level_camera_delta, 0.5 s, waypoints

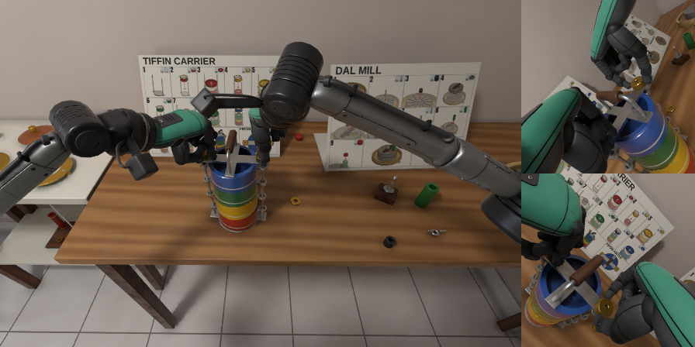R 2 323 368, 0 100 0, -19 0 98, 15, tips 16 27 124, 15 69 126, 6 44 69, -10 41 63, -21 40 56. L -100 330 370, 26 93 26, -66 36 -66, 0, tips 21 -44 80, 17 -51 125, 7 -43 75, -10 -40 66, -22 -39 59. Base. Head 0 42. Camera 543, 0 72 70, 100 0 0

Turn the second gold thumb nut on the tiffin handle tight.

R500501501500500500490t482507500i517492500m500500500r500500500l500500500 L499511500498500502500t500500500i500499500m500500500r500500500l500500500 B500500500
